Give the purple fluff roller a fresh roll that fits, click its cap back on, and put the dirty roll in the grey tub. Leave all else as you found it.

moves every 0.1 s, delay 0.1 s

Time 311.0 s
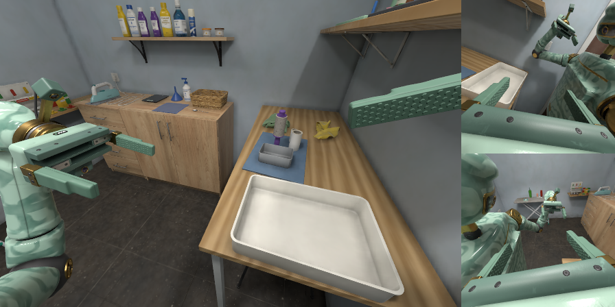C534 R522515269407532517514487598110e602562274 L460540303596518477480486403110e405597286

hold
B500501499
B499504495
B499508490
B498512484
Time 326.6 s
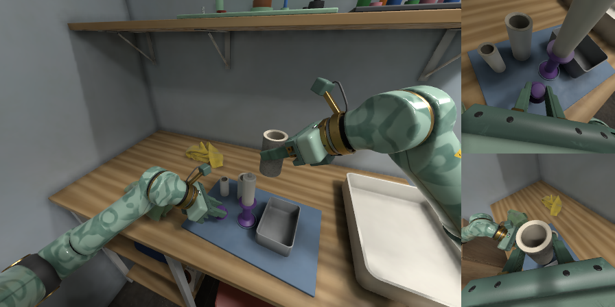C534 R524555333442559556569500572050e601567272 L492611337561574527540500409027e403597285

R527542492e517531466 L499517500
R523540493e513528468 L499514499
R517531494e509520475 L500509499
R512521496 L500506499500500500519
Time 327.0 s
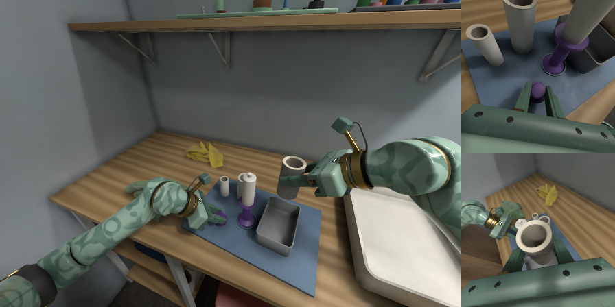C534 R535572330442559556569500572050e609579258 L492619337561574527541500409027e403599281

R506510498 L500502500
hold
hold
L499498499
L497492498
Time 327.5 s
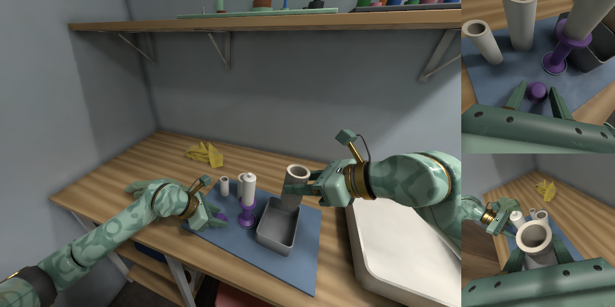C534 R538576329442559556569500572050e611582254 L492620337561574527541500409046e403600280

L494484499500500500530
L495473503500503500500
L498465509500506500500
R500500500 L505463519500510501500
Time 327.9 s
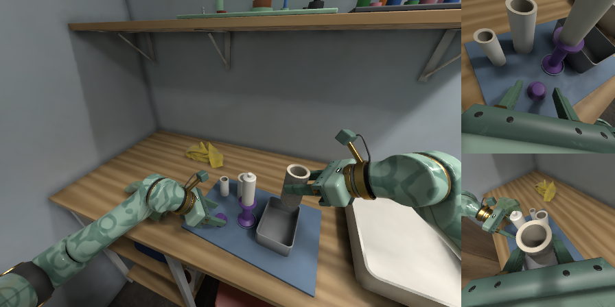C534 R537575329442559556569500572050e611582254 L490613337562574526540500408075e401597283

L512465527500513501500e520480537
L516472532500515500500
L517478533500516500500
L515486531500515500500
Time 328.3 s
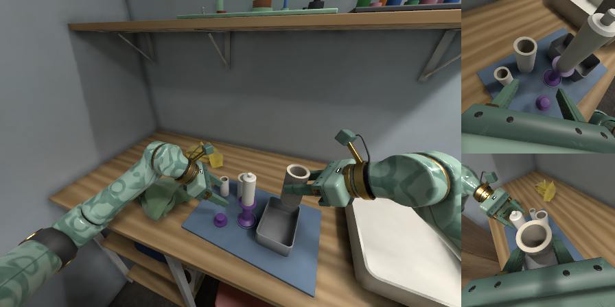C534 R537576329442559556569500572050e611582254 L494600347565575515523500403076e408589297

L513491528501514500500
L510496522501511500500
L507498515501507500500
L504499507
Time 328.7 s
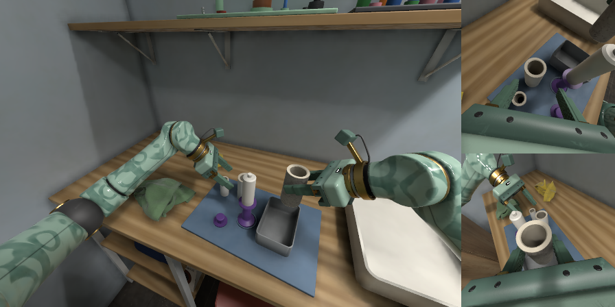C534 R537576329442559556569500572050e611582254 L499595359567574502504500400076e418580308

L501500502500501500500
hold
hold
L505505500500500500496
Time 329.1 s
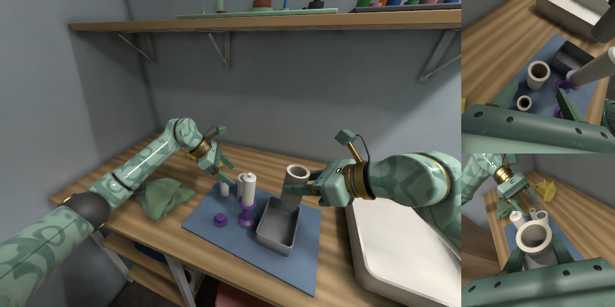C534 R537576329442559556569500572050e611582254 L500595361567574500500500400076e420579309

L511511500
L517517500
L519519501
L519520500
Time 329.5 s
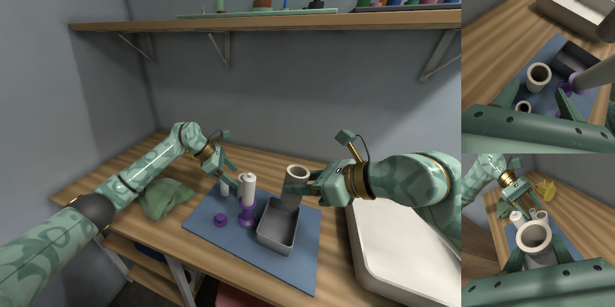C534 R537576329442559556569500572050e611582254 L504599362567574500500500400072e423580309

L518519500
L515516500e514510497
L512512499
L507507499
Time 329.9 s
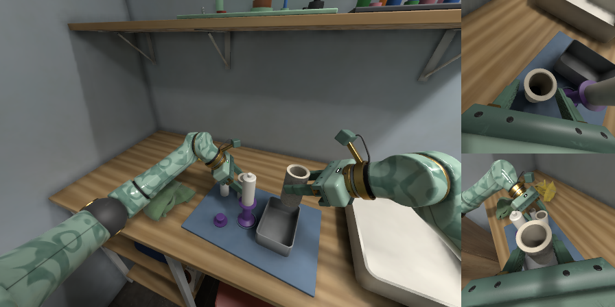C534 R537576329442559556569500572050e611582254 L512607362567574500500499400072e430584309

hold
hold
L499500500501500500476
hold
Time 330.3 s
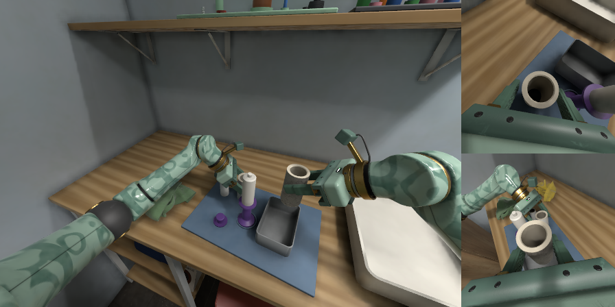C534 R537575329442559556569500572050e611582254 L514609362567574500500500400072e431585309

hold
hold
L500498500
L500491500
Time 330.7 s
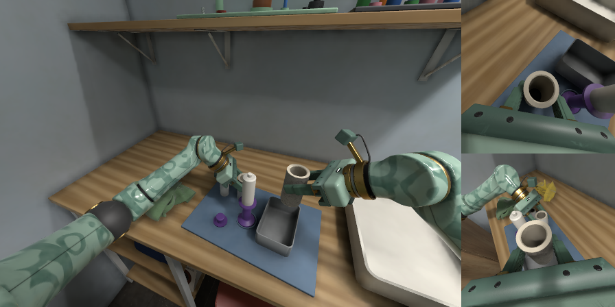C534 R537576329442559556569500572050e611582254 L513609362567574500500500400049e431585308

L500482499
L500469498
L500459498500499500500
L499452497500496500500
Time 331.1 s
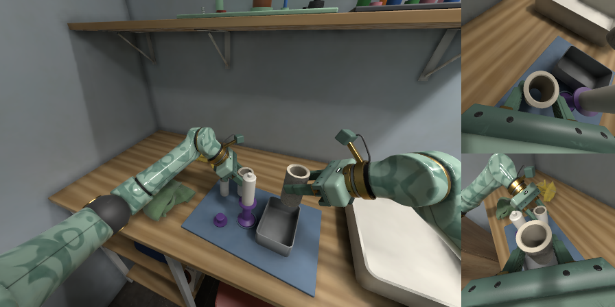C534 R537575329442559556569500572050e611582254 L513600362567574501501500400049e430582310

L500450494500492500500e497485507
L500449492500488500500
L500449490500485500500
L499449489500484500500
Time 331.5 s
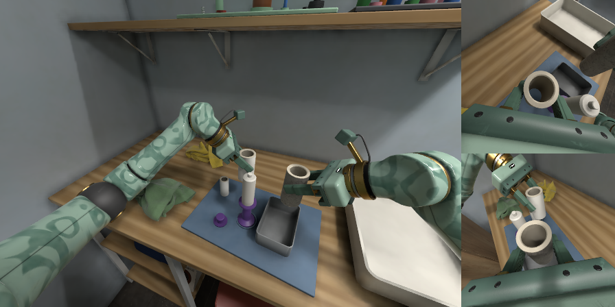C534 R537576329442559556569500572050e611582254 L513580359566575509514500401049e429575314

L499451487500484499500
L499453483500484499500
L499459478500486500500
L499470469500491500500e496480505
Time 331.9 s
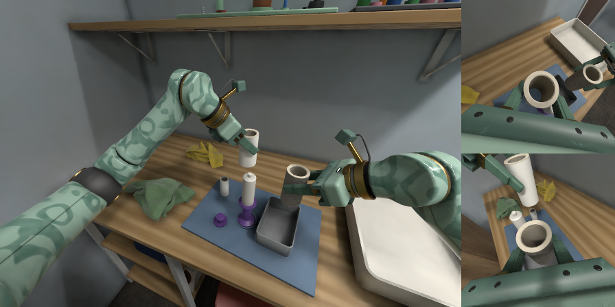C534 R537576329442559556569500572050e611582254 L513560353562574525536500407049e428566317

L500482463
L500493468
L500497478
L500500488
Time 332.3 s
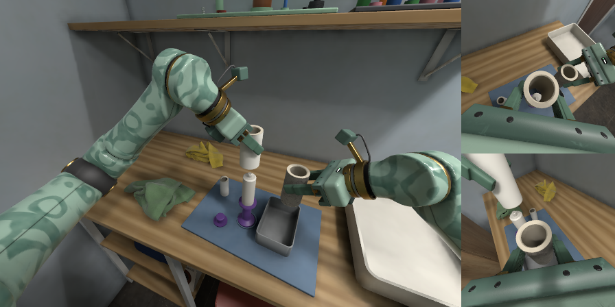C534 R537575329442559556569500572050e611582254 L513553340561574528542501409049e427560318

hold
L500500499
hold
L500500499
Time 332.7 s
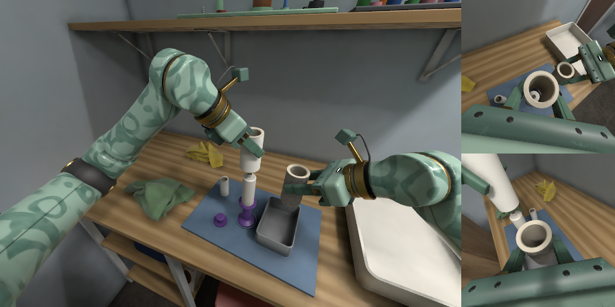C534 R537575329442559556569500572050e611582254 L513553338561574528541500409049e426560318

L500507499
L500514499
L500517500
L500516499
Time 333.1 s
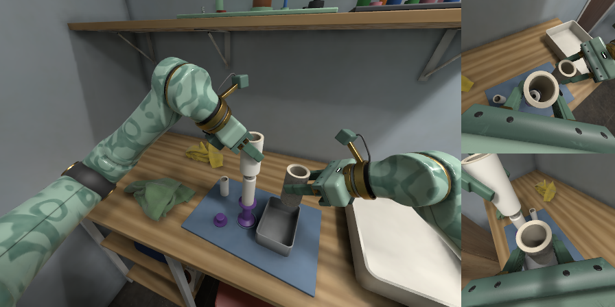C534 R537575329442559556569500572050e611582254 L513557338561574528541500409049e426562317

L500514499
L500512499
L500514499
L500517499e492506496
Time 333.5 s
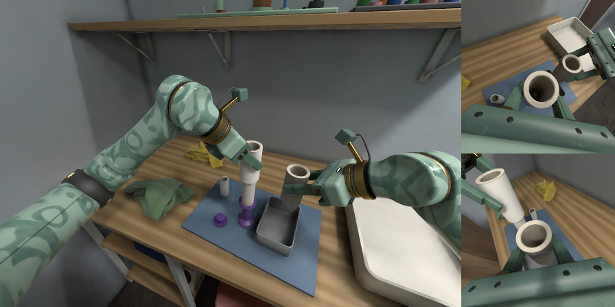C534 R537575329442559556569500572050e611582254 L513563338561574528541500409049e424567316

L500525499
L499533499
L500537499
L500535499
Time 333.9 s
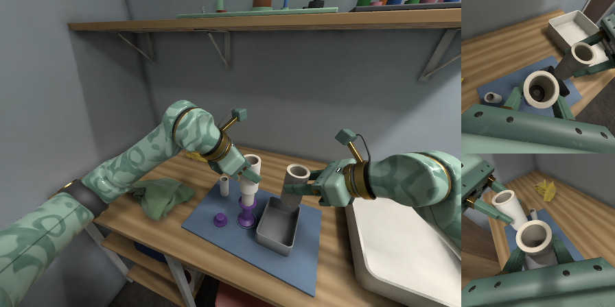C534 R537575329442559556569500572050e611582254 L513575338561574528541500409049e421572313

L500528500500500500500
L499519499
L499511499
L500506499500500500522
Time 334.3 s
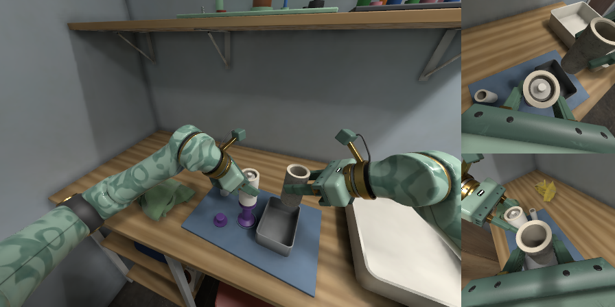C534 R537575329442559556569500572050e611582254 L513585338561574527541500409050e419579309

hold
hold
hold
L498499499
L491498496
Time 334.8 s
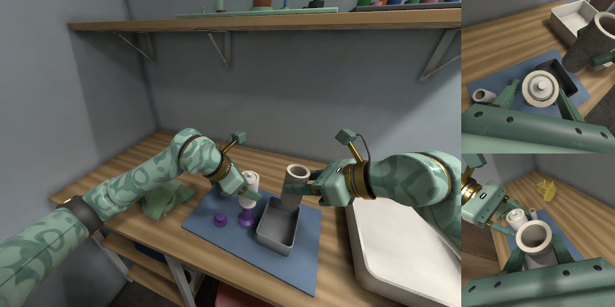C534 R537575329442559556569500572050e611582254 L513587338561574527541500409072e418580308

L481498492500500500497
L466499488500500500496
L456503486
L455517491500500500497
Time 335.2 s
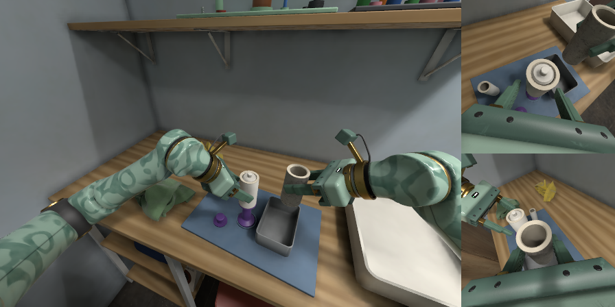C534 R537575329442559556569500572050e611582254 L506586335561574528541500409068e411580305

L459532497e459510462
L466542501499500500497e467513462
L473544501
L481537501500500500497
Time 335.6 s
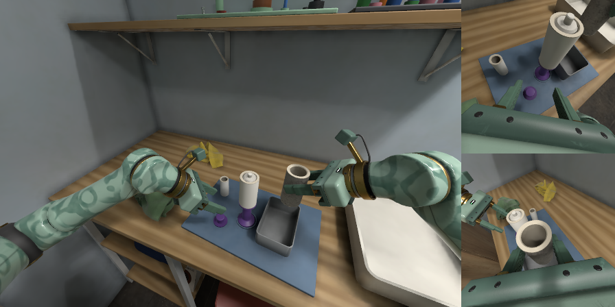C534 R537576329442559556569500572050e611582254 L489597333561574527541500409062e394583291

L488524500
L495511500500499500497
L498504500
L500500500500500500497
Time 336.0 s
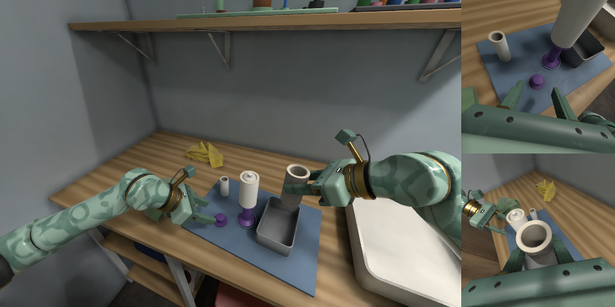C534 R537575329442559556569500572050e611582254 L483608334561574527541500409056e389585284

hold
L500499500500500500497
L501501500500500500493
L506506501
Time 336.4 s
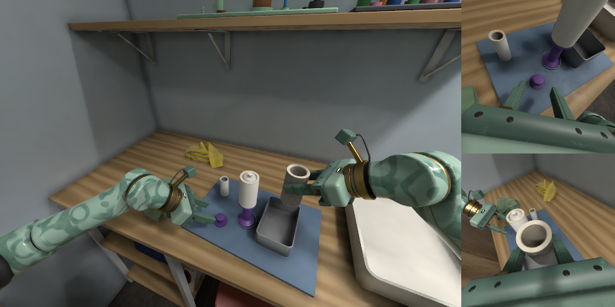C534 R537575329442559556569500572050e611582254 L483609334561574527541500409050e389585284

L511512503
L515516505
L515518505
L514517505
